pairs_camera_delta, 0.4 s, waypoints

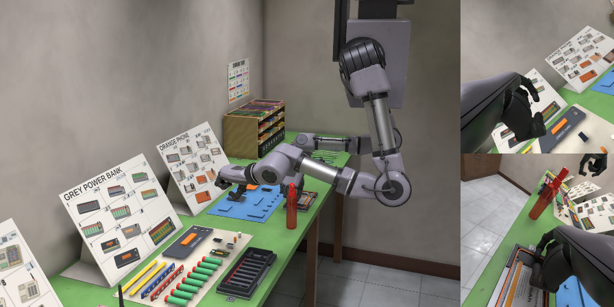R 252 192 1858, 4 96 29, -55 26 -79, 3, tips 15 33 108, 22 59 109, 5 44 74, -11 40 66, -27 38 59. L -15 120 1489, -37 74 56, 69 62 -36, 10, tips 16 -29 108, 22 -64 110, 5 -43 74, -11 -40 66, -27 -37 59. Base. Camera 758, -2 -95 -30

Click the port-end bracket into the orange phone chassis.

R: position x=+2 y=+0 z=+1 rotation rx=+0.2 ry=-0.4 rz=+1.0 grip=-3 thumb thumb_x=+0 thumb_y=+5 thumb_z=+0 index index_x=+0 index_y=-8 index_z=+0 middle middle_x=+0 middle_y=+0 middle_z=-1 ring ring_x=+0 ring_y=+0 ring_z=+0 little little_x=+0 little_y=+0 little_z=+0 | L: position x=+0 y=+0 z=+0 grip=+1 thumb thumb_x=+0 thumb_y=+1 thumb_z=+0 index index_x=+0 index_y=+0 index_z=+0 middle middle_x=+0 middle_y=+0 middle_z=+0 ring ring_x=+0 ring_y=+0 ring_z=+0 little little_x=+0 little_y=-1 little_z=+0
